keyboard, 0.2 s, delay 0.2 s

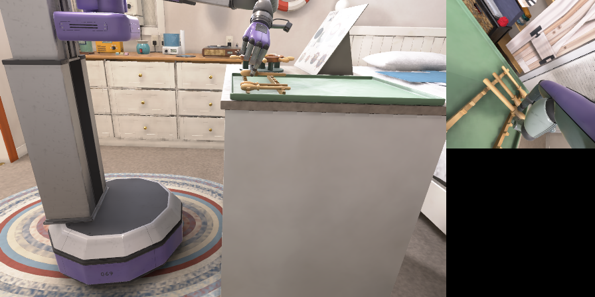R 87 103 829, -28 96 1, -2 0 -100, 0, tips 15 36 121, 16 61 122, 7 33 79, -8 30 72, -17 30 63. Base. Camera 1020, 1 39 92, 100 -2 0

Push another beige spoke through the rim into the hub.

> d16 r6 w43 i2 q15 j1 middle 0 0 -2 ring 0 -1 -2 little -1 0 -2
